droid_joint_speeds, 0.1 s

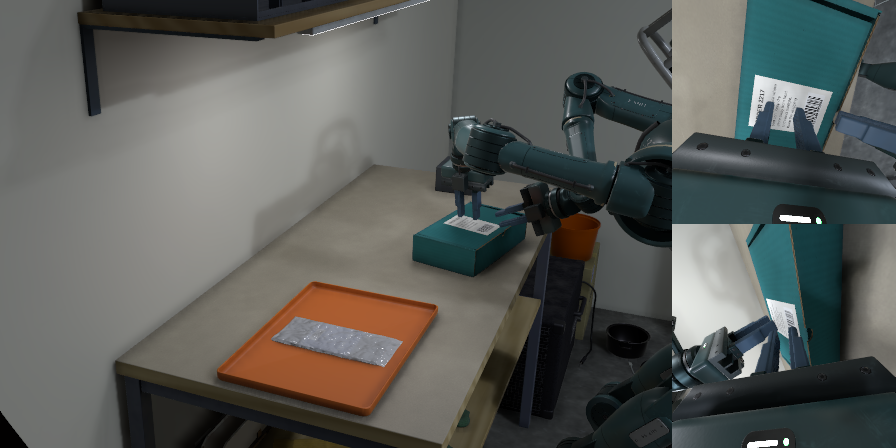R joints 104 3 -122 126 -148 98 43, 430 -5 95, 89 0 -45, -45 0 -89, 14. L joints 100 13 -104 74 -70 75 -33, 515 2 92, -4 -17 -98, -100 1 4, 29. Torso joints 333. Base. Camera -231 1622 738, 53 -77 -36, -82 -57 1

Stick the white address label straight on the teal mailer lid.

[0.30, 0.59, 0.20, 0.36, 0.51, -0.44, -0.36, 0.87, 0.15, 0.21, -0.10, 0.70, -0.29, -0.28, 0.49, 0.74, -0.012, 0.000, 0.000, 0.00]
